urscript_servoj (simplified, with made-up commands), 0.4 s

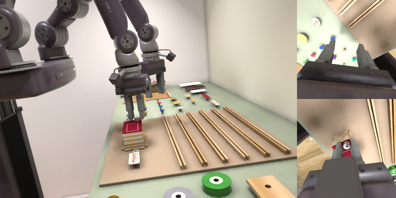R joints -9 11 59 93 0 16 -64, 364 -144 80, 1 0 -100, 95 -30 1, 24. L joints -23 54 -8 108 0 26 151, 446 30 105, 0 0 -100, -78 -62 0, 57. Torso joints 752. Base. Camera 369 -836 292, 5 97 -23, 99 -9 -12
right: servoj([-0.1490, 0.1950, 1.0269, 1.6238, -0.0035, 0.2857, -1.1113])
right: rq_move(189)
left: servoj([-0.3930, 0.9348, -0.1424, 1.8913, -0.0054, 0.4589, 2.6374])
left: rq_move(100)
set_torso([0.752])
set_base([0.000, 0.000, 0.0000])

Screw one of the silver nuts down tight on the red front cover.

right: servoj([-0.1501, 0.2036, 1.0117, 1.6326, -0.0178, 0.2852, -1.7612])
set_base([0.000, 0.000, -0.0001])
